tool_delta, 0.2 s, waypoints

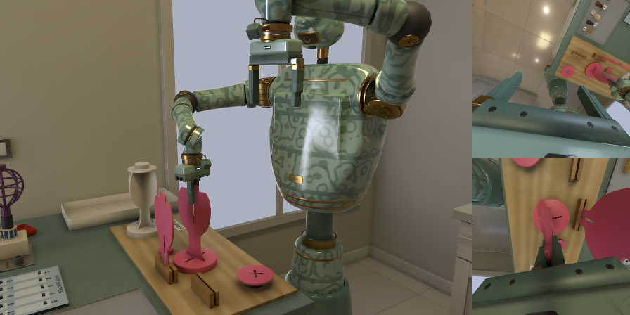R -140 393 1179, 1 100 -1, -64 0 -77, 5. L 81 51 827, -1 100 -1, -66 0 75, 110. Base. Camera 628, 0 21 98, 100 0 0

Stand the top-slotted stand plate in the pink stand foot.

R500500513500500500495 L500500501500499500500 B500500500
